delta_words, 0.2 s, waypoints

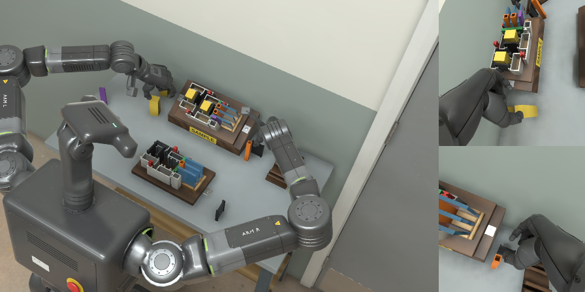R 204 1200 996, -29 94 18, 52 0 85, 14, tips 15 26 124, 15 67 125, 7 44 74, -10 40 66, -21 39 60. L -110 1171 1130, -4 98 21, -99 -1 -17, 32, tips 15 -14 124, 15 -79 125, 7 -43 74, -10 -41 66, -21 -39 60. Base. Camera 1277, 5 78 62, 100 -7 0

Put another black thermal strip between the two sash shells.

R right 0 tipright 1 open 1t500500500i500500500m500499500r500500499l500500500 L right 3 away 49 tipaway 4 cw 14 open 1t500499500i500500500m500499500r500500498l500500500 B500500500
